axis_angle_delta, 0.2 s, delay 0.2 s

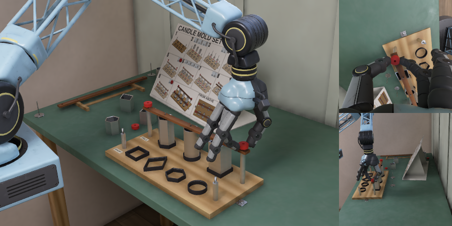R 612 -229 143, 1 0 -100, -96 28 -1, 19, tips 0 -23 175, 30 100 175, 0 19 177, -30 107 171. Base. Camera -111 -983 719, 50 75 -43, 82 -57 -5

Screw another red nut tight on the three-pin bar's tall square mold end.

position: 0.0 0.0 0.5; rotation: 0.05 -0.15 -0.99 0.5; gripper: 2.0; thumb: 0.0 -0.1 0.0; index: 0.0 0.0 0.0; middle: 0.0 0.1 0.0; ring: 0.0 0.1 0.0
base: 0.0 0.0 0.0
